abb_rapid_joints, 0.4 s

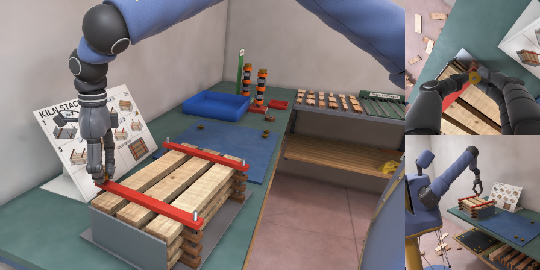R joints 127 -14 -125 81 -50 41 -128, 738 299 1012, 0 0 -100, 73 -68 0, 16, tips 0 -19 176, 15 19 178, -15 20 178. Torso joints 623. Base. Camera 193 617 1372, 55 -74 -39, -79 -61 5
MoveAbsJ [126.6,-14.5,-125.2,80.7,-49.8,41.2,-127.9], vmax, fine, tool0;
g_MoveTo 16.1;
Set_thumb [0.0,-18.7,175.9];
Set_index [15.2,19.4,177.9];
Set_middle [-15.2,20.4,177.7];
Set_torso [623.0];
Set_base [0.0,0.0,0.0];

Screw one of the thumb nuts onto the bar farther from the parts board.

MoveAbsJ [120.6,-12.2,-116.8,77.9,-62.9,35.7,-85.4], vmax, fine, tool0;
g_MoveTo 1.1;
Set_thumb [0.0,1.4,166.9];
Set_index [15.2,2.6,171.0];
Set_middle [-15.2,4.1,171.8];
Set_base [-0.1,0.0,0.0];
